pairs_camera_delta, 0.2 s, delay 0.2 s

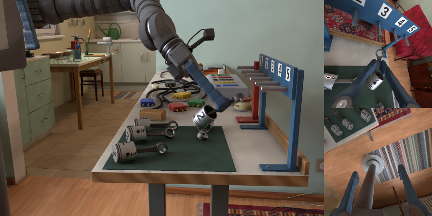R -324 -132 716, 2 97 24, -34 24 -91, 124. L 137 -10 768, 60 73 -32, -28 -18 -94, 10. Camera 1165, -2 -97 -24

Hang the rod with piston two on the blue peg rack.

R: position x=+0 y=+0 z=+0 rotation rx=-0.1 ry=+0.0 rz=+0.0 | L: position x=+7 y=-21 z=+35 rotation rx=+3.7 ry=+0.1 rz=-23.3 grip=-10
